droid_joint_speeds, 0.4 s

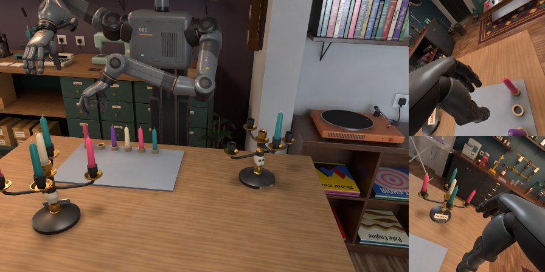R joints 47 119 -44 139 74 -41 66, 522 -299 1254, 15 13 -98, 99 -8 14, 96, tips 17 -13 122, 29 106 123, 6 107 125, -18 107 121. L joints 47 12 -64 109 33 -75 27, 412 -202 1057, 0 0 -100, -46 89 0, 42, tips 17 -18 124, 26 -76 125, 6 -76 125, -13 -40 66. Torso joints 794. Camera 1568 350 1557, -89 -8 -44, -11 99 3

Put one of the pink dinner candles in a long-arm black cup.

[0.00, 0.00, 0.00, 0.00, 0.00, 0.00, 0.00, 0.00, 0.000, 0.000, 0.000, 0.000, 0.000, 0.000, 0.000, 0.000, 0.000, 0.000, 0.000, 0.000, 0.16, -0.29, -0.24, -0.45, -0.03, 0.28, 0.09, 0.57, 0.000, 0.000, 0.000, 0.000, 0.000, 0.000, 0.000, 0.000, 0.000, 0.000, 0.000, 0.000, 0.001]
